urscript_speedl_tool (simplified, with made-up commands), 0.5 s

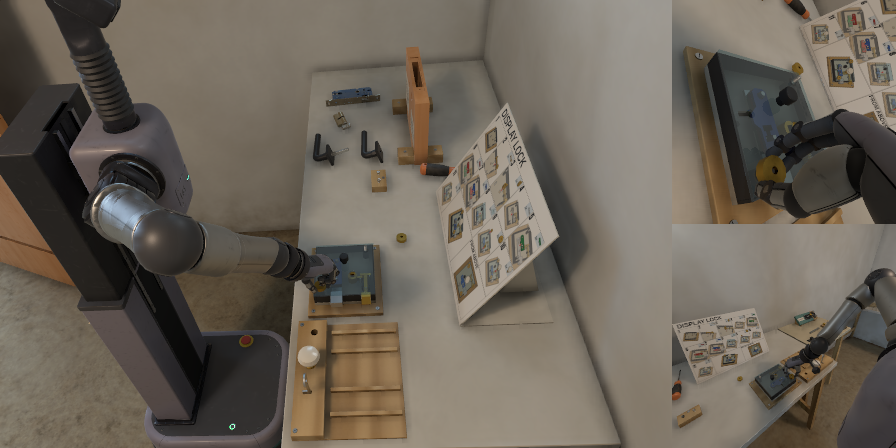R -114 918 738, 0 100 0, 83 0 56, 17, tips 12 25 104, 21 54 106, 5 53 104, -8 34 52. Base. Camera 1778, -6 70 71, 100 9 0

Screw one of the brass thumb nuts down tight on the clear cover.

speedl(in_tool([0.001, 0.001, 0.002, 0.00, -0.01, 1.66]), a=5)
rq_move(249)
set_thumb([0.001, 0.009, -0.006])
set_index([-0.002, -0.003, -0.002])
set_middle([0.000, -0.004, -0.002])
set_ring([0.000, 0.002, -0.006])
set_base([0.000, 0.000, 0.000])
